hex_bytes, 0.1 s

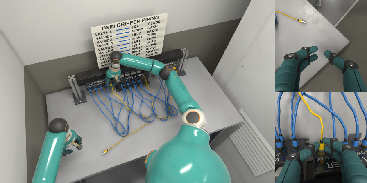R -144 994 750, -18 98 -7, -90 -20 -38, 5, tips 0 -11 145, 12 10 146, -12 12 147. L -290 926 316, -1 100 0, -55 0 -83, 15, tips 0 17 146, 12 -16 146, -12 -15 147. Base. Camera 1128, 2 82 58, 100 -2 0

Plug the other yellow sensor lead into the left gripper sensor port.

7F4804802800800800FFF800800800800800800800800800800800800800800800E11800800800800800800800800800800800800
